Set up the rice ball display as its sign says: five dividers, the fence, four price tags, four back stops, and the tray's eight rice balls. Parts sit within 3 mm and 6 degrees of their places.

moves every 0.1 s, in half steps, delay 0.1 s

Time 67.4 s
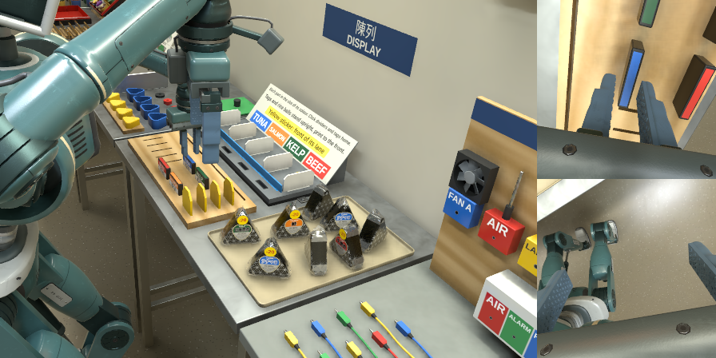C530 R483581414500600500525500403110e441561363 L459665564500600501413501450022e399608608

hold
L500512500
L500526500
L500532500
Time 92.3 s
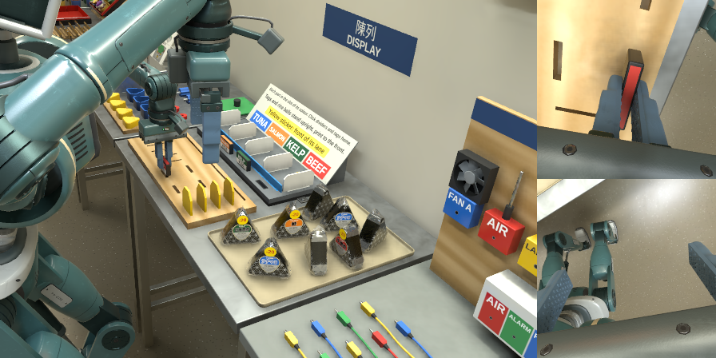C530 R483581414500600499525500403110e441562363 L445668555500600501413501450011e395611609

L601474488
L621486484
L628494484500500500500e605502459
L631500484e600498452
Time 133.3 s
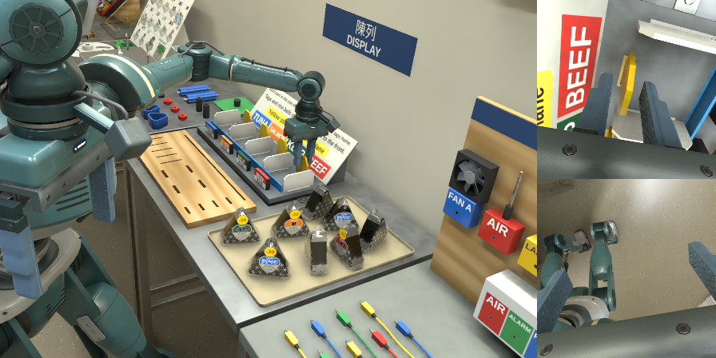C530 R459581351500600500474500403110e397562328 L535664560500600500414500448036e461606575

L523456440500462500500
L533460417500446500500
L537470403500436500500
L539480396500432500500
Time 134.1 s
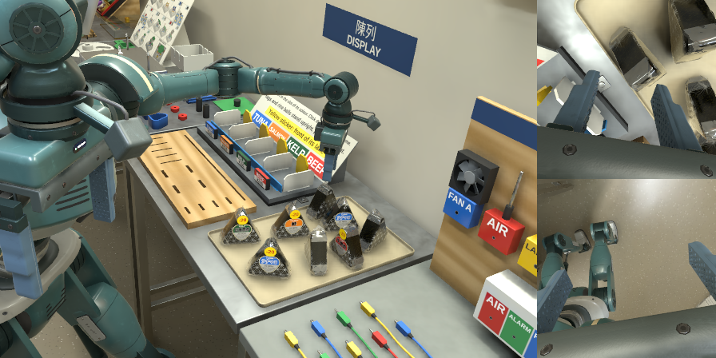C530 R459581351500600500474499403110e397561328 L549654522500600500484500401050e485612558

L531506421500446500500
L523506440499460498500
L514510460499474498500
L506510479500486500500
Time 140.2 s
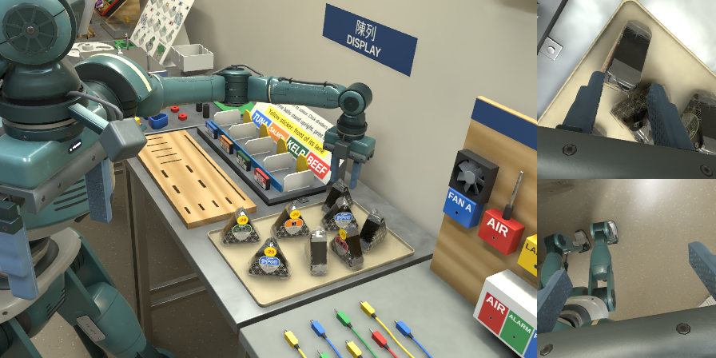C530 R458581351500600500474500403110e397561328 L556659526500600501582500443041e488614555

hold
L503532497497500500497
hold
L505532496497502500497
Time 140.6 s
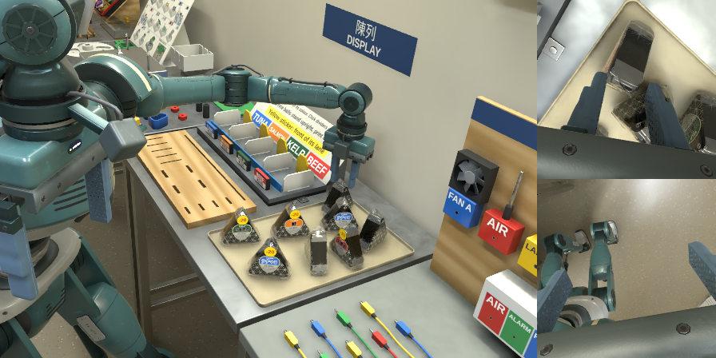C530 R458581351500600500474500403110e397562328 L556659526500600501582501443037e488614555

hold
L506532495497500500497
hold
L506532495496502498497
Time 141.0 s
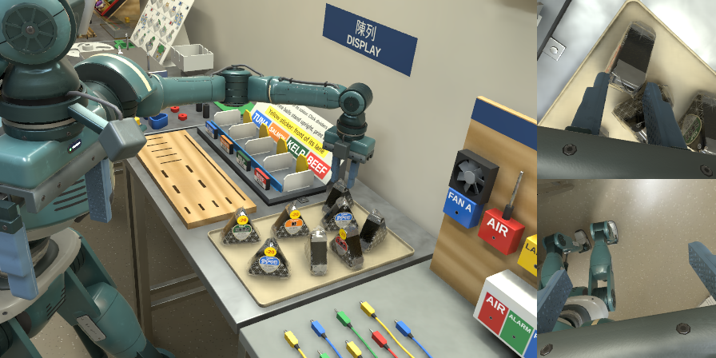C530 R458581351500600500474500403110e397562328 L556659526499600502582501443033e488614555

hold
hold
hold
hold
L506532495497500500500
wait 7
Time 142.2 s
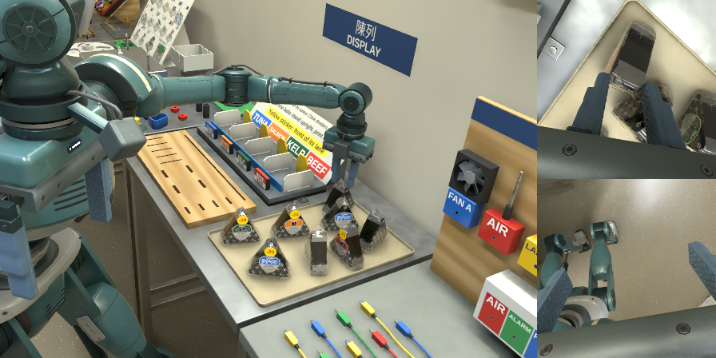C530 R458581351500600500474500403110e397562328 L556659526500600501582501443032e488614555

hold
hold
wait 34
L503516497498502501512
L503504497
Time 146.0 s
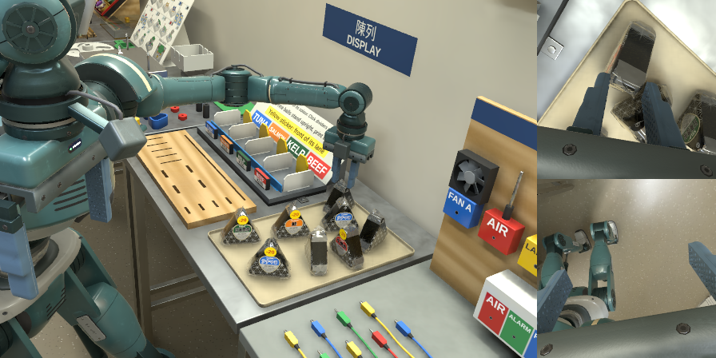C530 R458581351500600500474500404110e396562328 L556659526499600501582501443038e488614555

L503498497
L502496499499500498500
L502486499
L500478500
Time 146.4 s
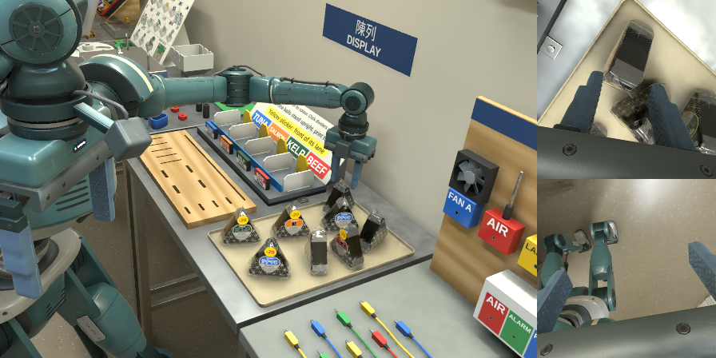C530 R459581351500600500474500403110e397561328 L557658526500600500582500443043e488614555

L500478500
L500486500
hold
hold
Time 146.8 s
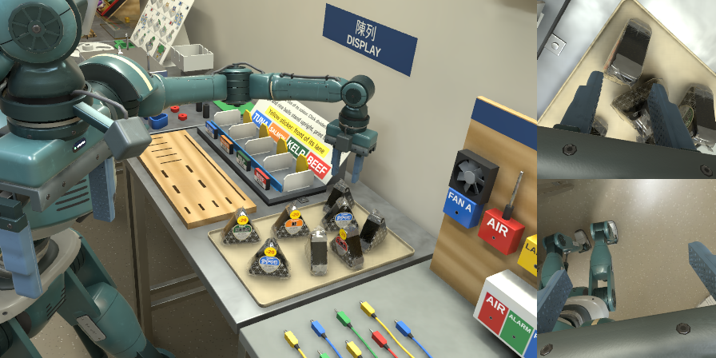C530 R459581351500600500474500403110e397561328 L557655526500600500582500443043e488613555

L500500500
hold
L500502500
L500514500500496500500
L498526501500492500500
L498534501500492500500
L498536501
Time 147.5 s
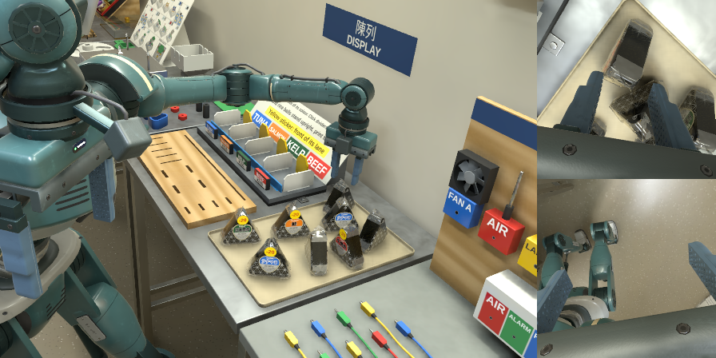C530 R459581351500600500474500403110e397561328 L556658526500600500584500446043e488614555

L498528501
L500518500
L500510500
hold
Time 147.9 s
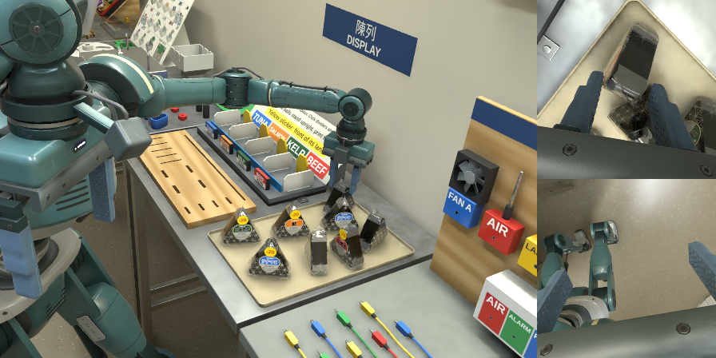C530 R459581351500600500474500403110e397561328 L556663526500600500584500446043e488616555

hold
L500500500500500500497
hold
hold
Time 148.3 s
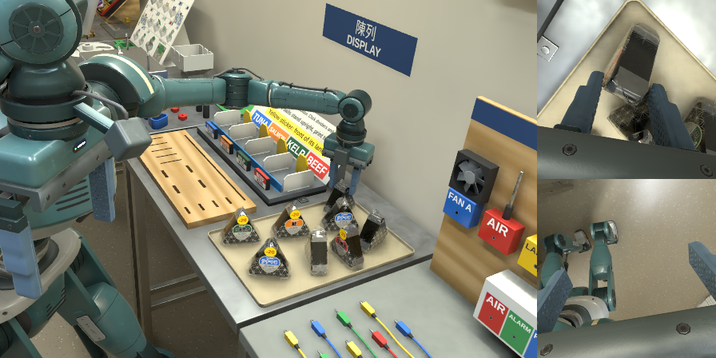C530 R459581351500600500474500403110e397561328 L556663526500600500584500446041e487616555

L500500500500500500497
hold
L500500500500500500497
hold
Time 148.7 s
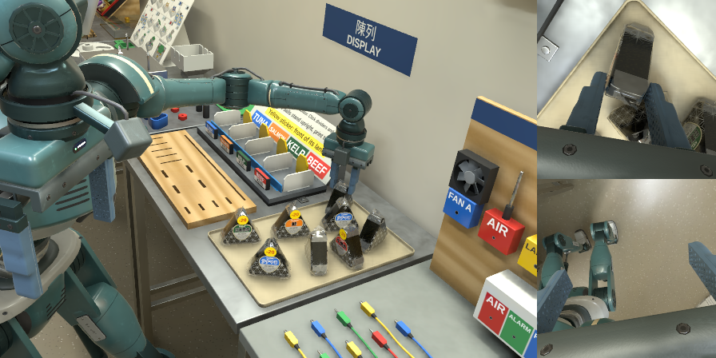C530 R459581351500600500474500403110e397561328 L556663526500600500584500446035e487616555

L500500500500500500497
hold
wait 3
L500480500
L500456500
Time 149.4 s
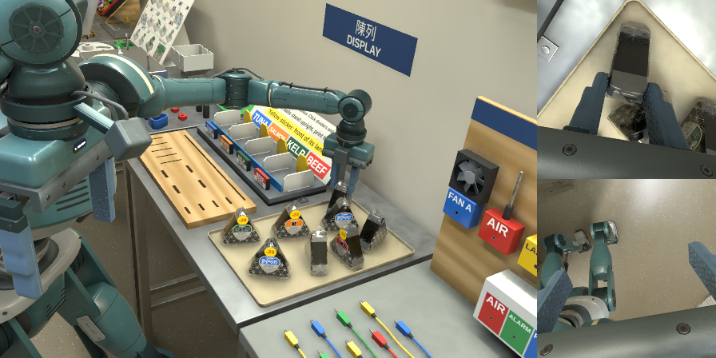C530 R459581351500600500474500403110e397562328 L556662526500600500584500446035e488615555

L502422499
L500400500
L500392500e512460493
L497404505500502500500e506462495
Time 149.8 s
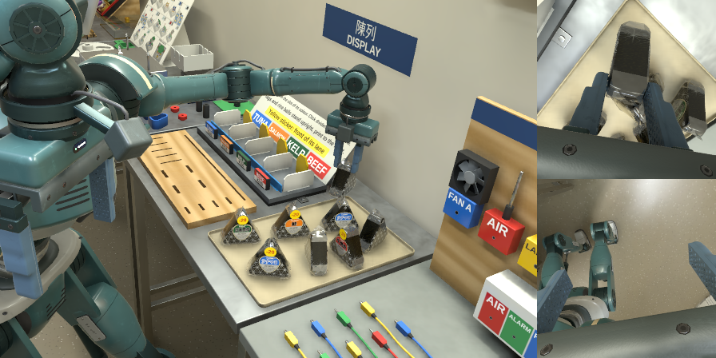C530 R459581351500600500474500403110e397561328 L556643526500600500584500446035e489609554

L483430524500514500500
L468458546500528500500
L451478573500542500500
L439488593500554500500
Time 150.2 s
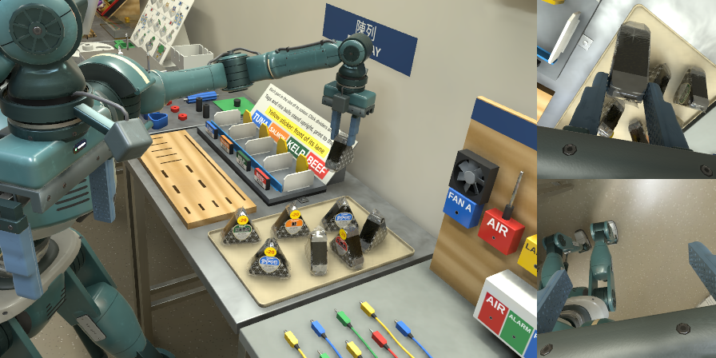C530 R459581351500600500474500403110e397561328 L550633535500600500573500431035e484605560

L432494601498560501500
L431500602498560501500
L431502602500562500500
L429504603501562502500
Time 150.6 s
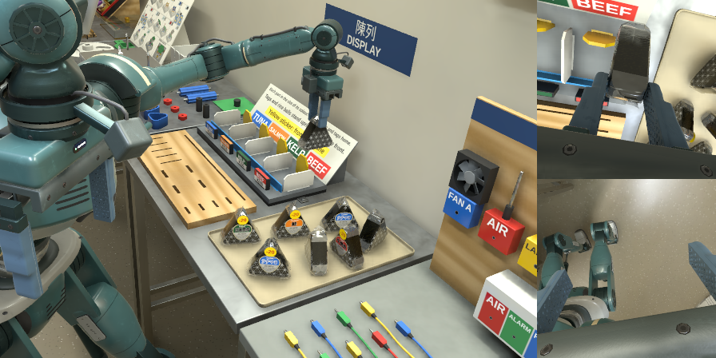C530 R459581351500600500474500403110e397561328 L534633560500600499531499405035e467604572

L431506605501562502500
L429508603500562500500
L429508603500562500500
L429510603500562500500e430492518
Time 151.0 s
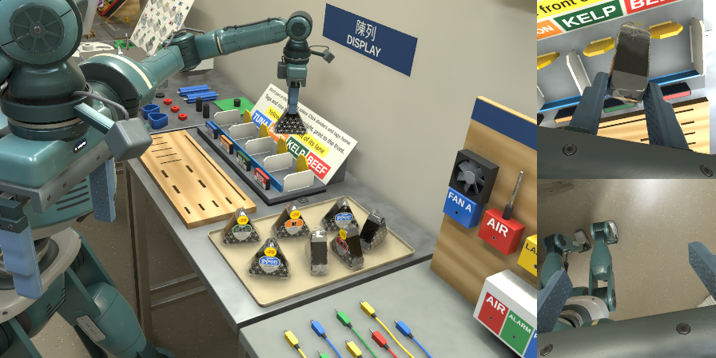C530 R459581351500600500474500403110e397561328 L521634579500600499492499400035e449600579

L432512604502562499500
L432512604502562499500
L431512602501562502500
L431514602501562502500
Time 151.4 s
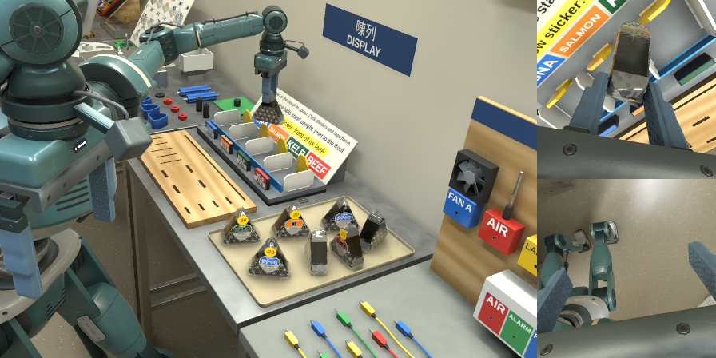C530 R459581351500600500474500403110e397562328 L506637601500600499449499414035e436599581

L434516597500558500500
L439516590500554500500
L449514577503546500500
L459512561503538500500
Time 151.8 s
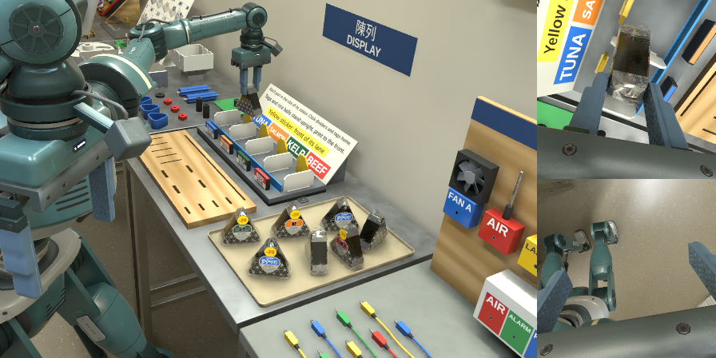C530 R459581351500600500474500403110e397562328 L493641620500600499421500439035e431598581

L471512541500526500500
L483510527500516500500
L493506511
L498502504503504500500
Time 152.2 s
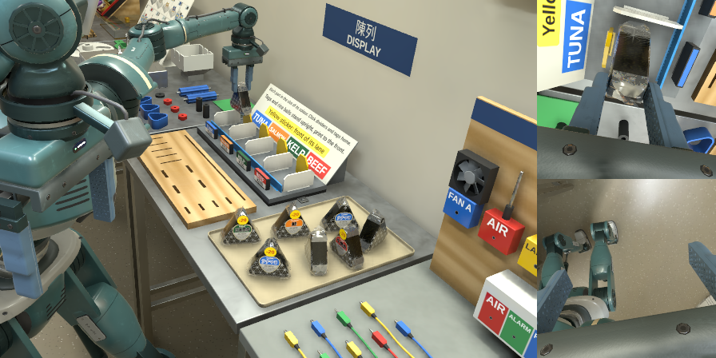C530 R459581351500600500474500403110e397562328 L489643627500600499413500451035e431598581

hold
L500498500500500500500
hold
L502500499
L502510499
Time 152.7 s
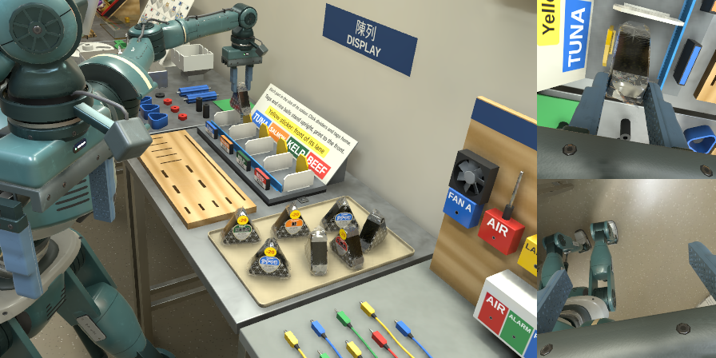C530 R459581351500600500474500403110e397562328 L489643627500600499413500451035e431598581

L500522500
L497536500
L500548500
L502550499
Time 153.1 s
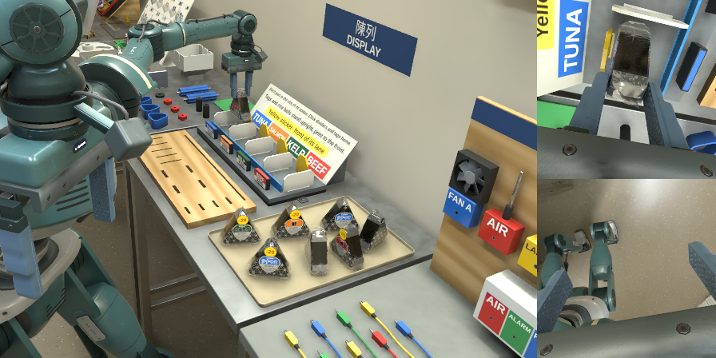C530 R459581351500600500474500403110e397562328 L489650627500600499413500451035e430599581

L502544499
L500534500
L498524501
L500516500
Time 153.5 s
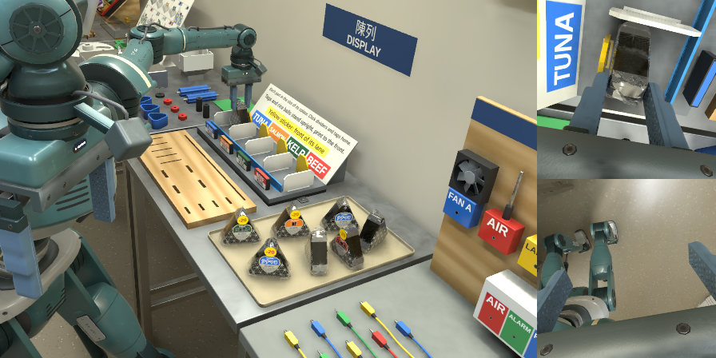C530 R459581351500600500474500403110e397562328 L489658627500600499413500451035e430600581

L500510500
L499506498
hold
L500502500
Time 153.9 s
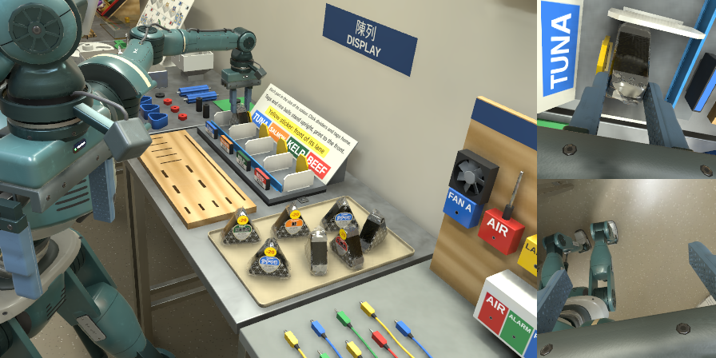C530 R459581351500600500474500403110e397562328 L489660627501600499413500451035e430600581

hold
L500502500500500500503
hold
hold
hold
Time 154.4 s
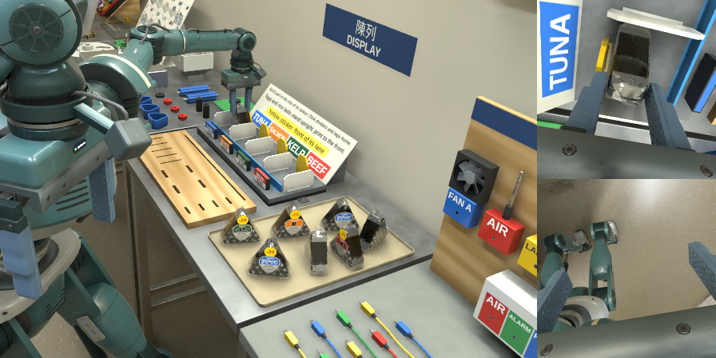C530 R459581351500600500474500403110e397562328 L489660627501600499413500451038e430600581

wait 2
L500498500
L500484500
L500470500
L501462489500498500500
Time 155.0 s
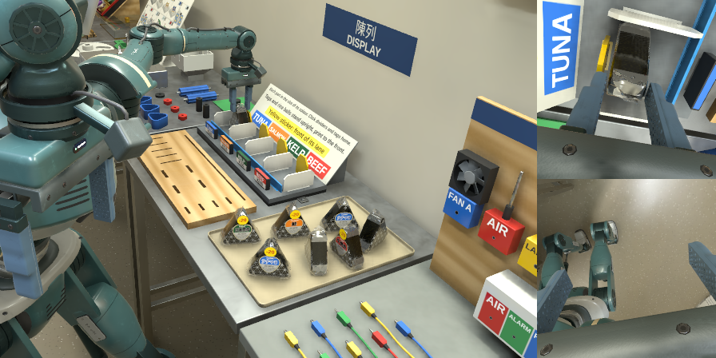C530 R459581351500600500474500403110e397562328 L489656627501600499413500451038e430599581

L505460471500496500500e484498500
L510466436500490500500e472498500
L515474403500484500512e462496497
L517484384500480500500e468496498
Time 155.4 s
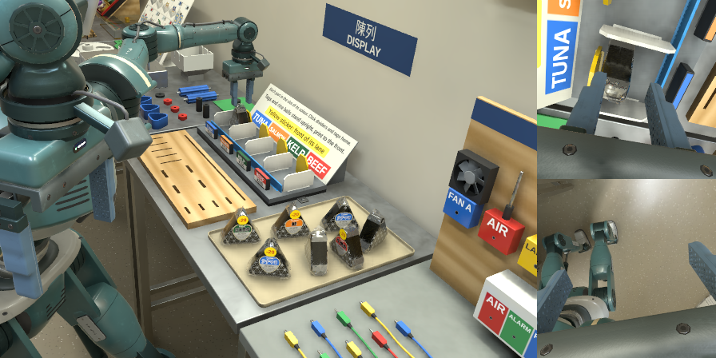C530 R459581351500600500474499403110e397561328 L491649614500600500416500445040e424598581

L518490375498478501500
L519496371497478500500
L519498371497478500500
L519500371498478501500
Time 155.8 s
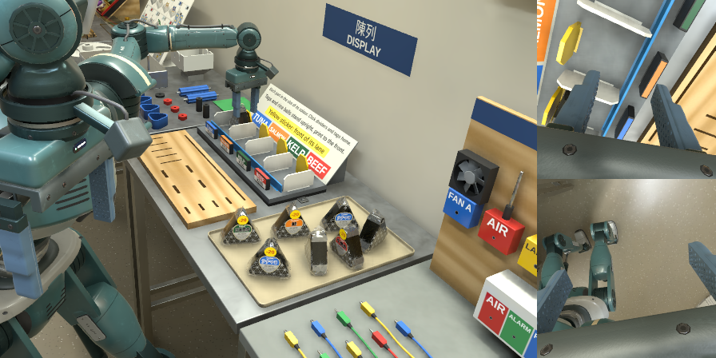C530 R459581351500600500474500403110e397561328 L495648588500600500426500433050e420598580

L519502371498478501500
L521504370497478500500e534506504
L521504370497478500500e545514505
L519506371498480501500
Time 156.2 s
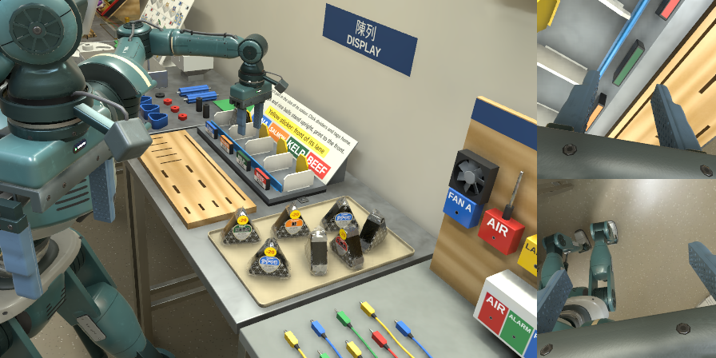C530 R459581351500600500474500403110e397561328 L499648561500600500438500422050e427599581

L519506371498480501500
L519506371497478500500
L519506371499478498500
L518508372500478500500
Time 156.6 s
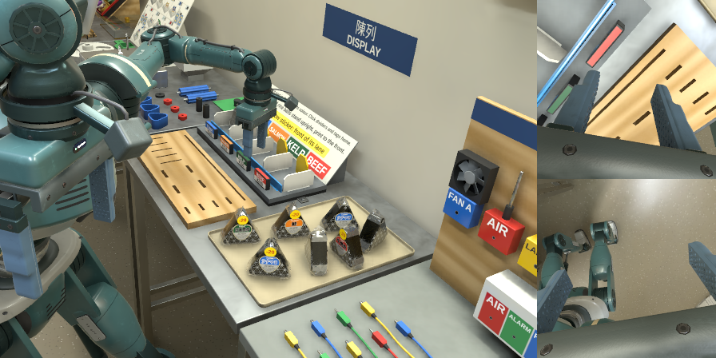C530 R459581351500600500474500403110e397561328 L503649534500600501450501413050e444601580

L519508374498478501500
L519508374498478501500
L519510374499478498500
L519510374499478498500e615522433
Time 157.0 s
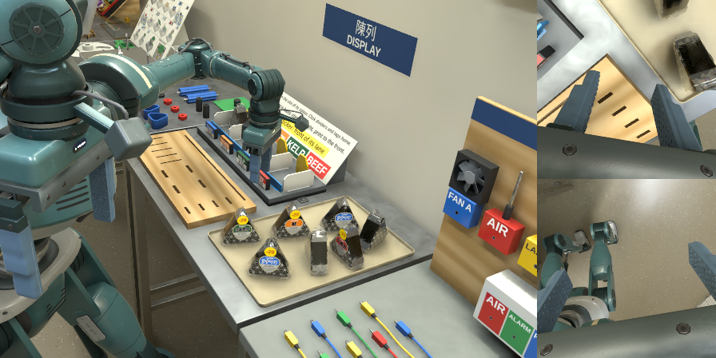C530 R459581351500600500474499403110e397561328 L506651507500600501465501406050e469606571

L519510374497478500500e611516418
L519510374498478501500
L519512377500478500500
L517514391500482500500
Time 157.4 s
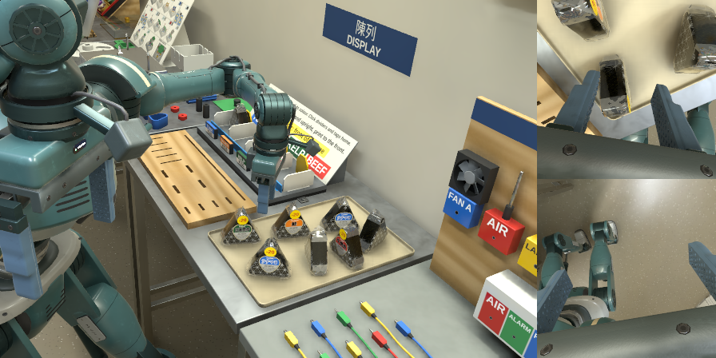C530 R459581351500600500474499403110e397562328 L511653481500600501480501402050e491610552

L513514407499484498500
L508512434499488498500
L506510459
L503506482497498500500
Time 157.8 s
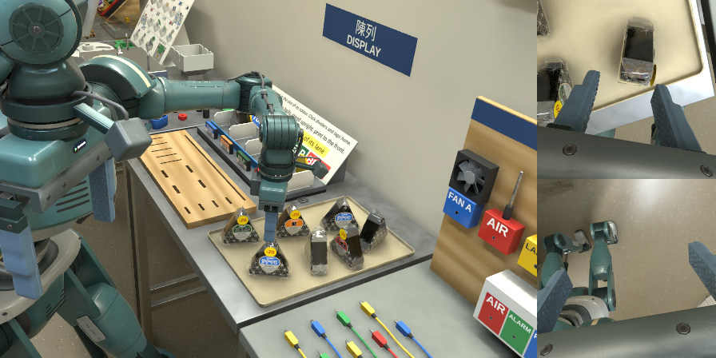C530 R459581351500600500474500403110e397562328 L513656466500600501488501401050e500612538

hold
L500500500500500500500
hold
hold
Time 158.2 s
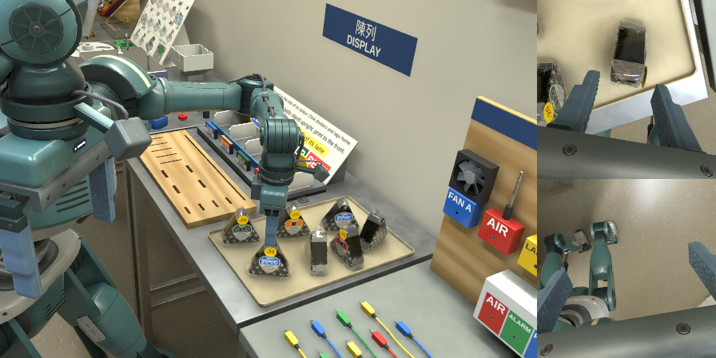C530 R459581351500600500474500403110e397562328 L513656465500600501489501401050e500612538

L500512500500496500497
L500524500500492500500
L500530500500494500497
L502530499
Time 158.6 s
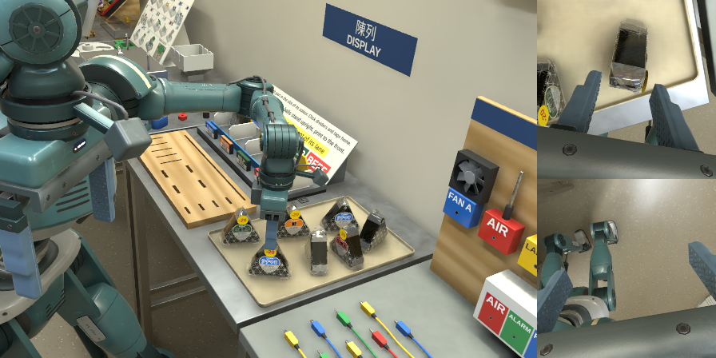C530 R459581351500600500474500403110e397562328 L513660465500600501493501400044e500614538

L502524499
L500514500
L500506500
hold
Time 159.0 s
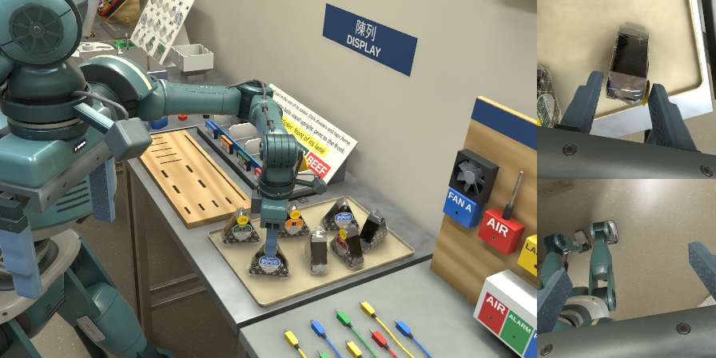C530 R459581351500600500474500403110e397562328 L513664465500600501493501400044e499616538

L500502500
L500500500500500500497
L500500500
L500500500500500500497
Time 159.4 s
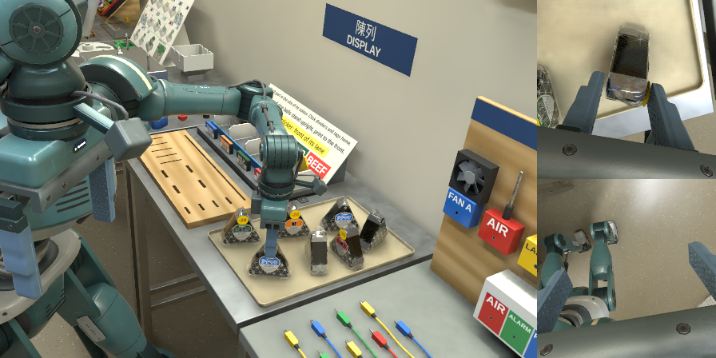C530 R459581351500600500474500403110e397562328 L513664465500600501493501400041e499616538

hold
L500500500500500500497
hold
L500500500500500500497
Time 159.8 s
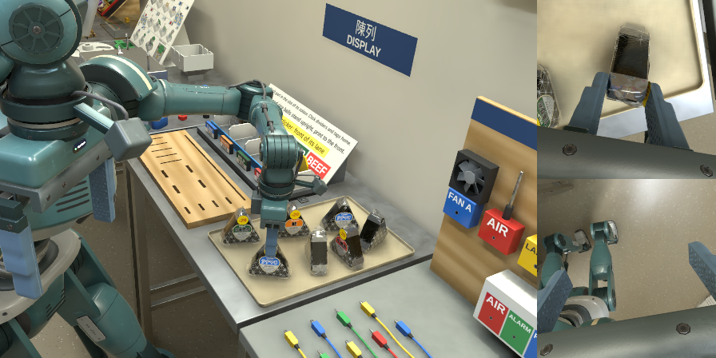C530 R459581351500600500474500403110e397562328 L513664465500600501493501400035e499616538

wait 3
L498478501
L498454504
L497424518500502500500e497460515
L492406535500506500500
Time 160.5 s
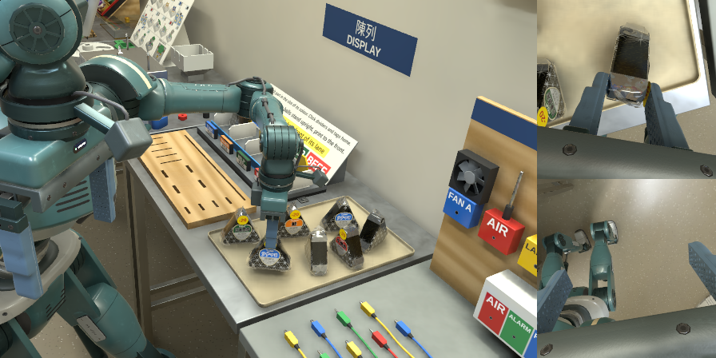C530 R459581351500600500474500403110e397562328 L513655466500600501492501400035e499612539

L488404561500512500500
L483416583500516500500
L478432603500518500500
L475446613500520500500
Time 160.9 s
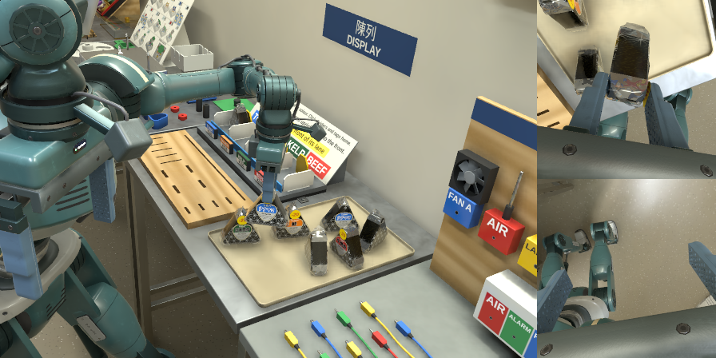C530 R459581351500600500474500403110e397562328 L509637483501600500482500402035e491604552

L475460618501522502500
L474470621501522502500
L473480622500522500500
L470488625500522500500
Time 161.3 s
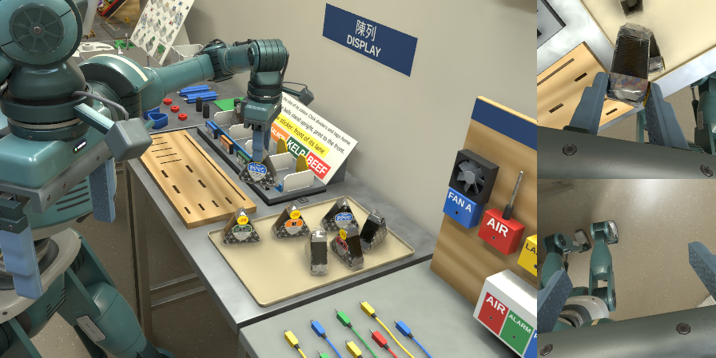C530 R459581351500600500474500403110e397562328 L503630511500600500464500407035e470602570

L472492625503522500500
L472494625503522500500
L474498624500522500500
L472502625500524500500e387500519
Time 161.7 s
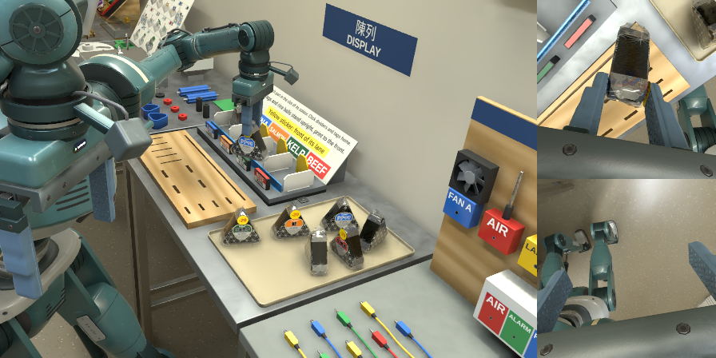C530 R459581351500600500474500403110e397562328 L497629534500600499451500413035e444601580

L472508625501524502500e391490508
L473510622501524502500e396466499
L473510622502522499500e403442488
L474510624502522499500e422454486
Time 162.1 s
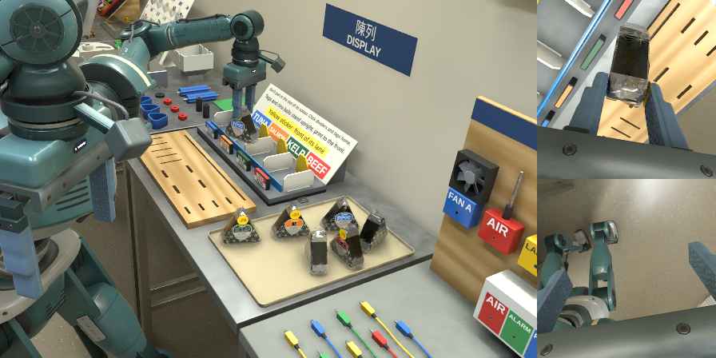C530 R459581351500600500474500403110e397561328 L492631560500600499438499422035e422595580

L474512624502524499500
L474516624502524499500
L473520622500524500500
L474522621501522502500
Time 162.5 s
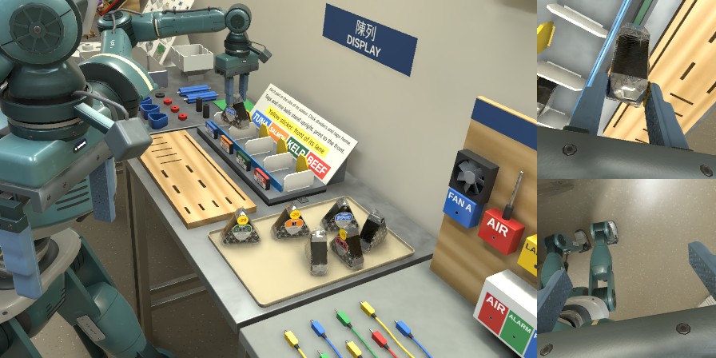C530 R459581351500600500474500403110e396561328 L486635587500600499425499434035e412592578

L476524620503522500500
L476526617502522499500
L479526604500520500500
L484524588500518500500
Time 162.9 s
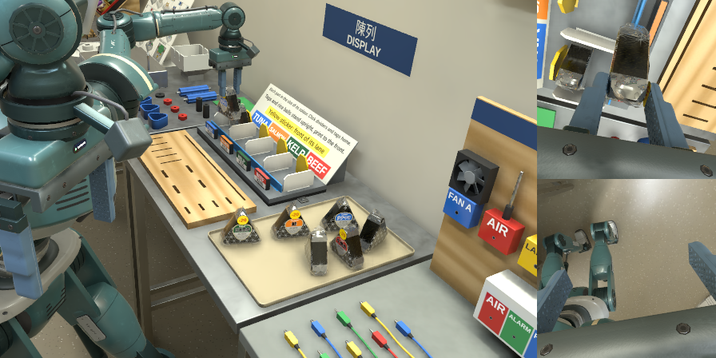C530 R459581351500600500474500403110e396561328 L480640611500600499416499445035e414592578

L491520562502512499500
L496516537503508500500
L500510516501504502500
hold
